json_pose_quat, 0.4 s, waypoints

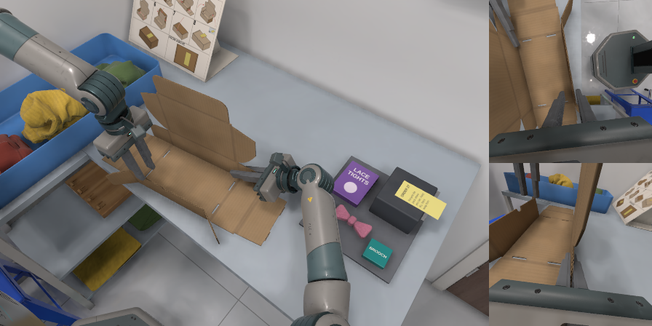R 677 -97 20, -2 87 -49, 100 4 3, 3. L 513 74 102, 2 -8 -100, -100 -1 -2, 28. Base. Camera 230 -439 828, 49 34 -81, 54 -84 -3
{"right": {"position": [0.677, -0.097, 0.020], "rotation": [0.354, -0.593, -0.627, -0.360], "gripper": 0.003}, "left": {"position": [0.513, 0.074, 0.102], "rotation": [0.020, 0.711, -0.702, 0.037], "gripper": 0.028}, "base": [0.000, 0.000, 0.000]}

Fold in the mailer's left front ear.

{"right": {"position": [0.675, -0.097, 0.009], "rotation": [0.373, -0.608, -0.616, -0.334], "gripper": 0.000}, "left": {"position": [0.457, 0.141, 0.091], "rotation": [0.087, 0.713, -0.682, 0.139], "gripper": 0.000}}
